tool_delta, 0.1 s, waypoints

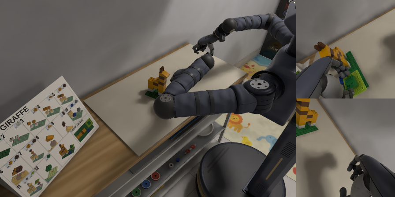R 319 757 1141, 1 100 0, -94 1 33, 28, tips 16 17 107, 16 77 108, 6 43 74, -10 40 66, -21 39 59. L 172 788 901, 0 100 0, 87 0 -49, 34, tips 15 -21 124, 24 -70 126, 6 -70 125, -10 -42 56, -22 -41 51. Camera 889, 0 70 72, 100 0 0

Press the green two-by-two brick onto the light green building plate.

R500499500499500501499t500500500i500500500m500500500r500500500l499500499 L494515480500500502526t500512500i500485499m500486500r500502506l500502505
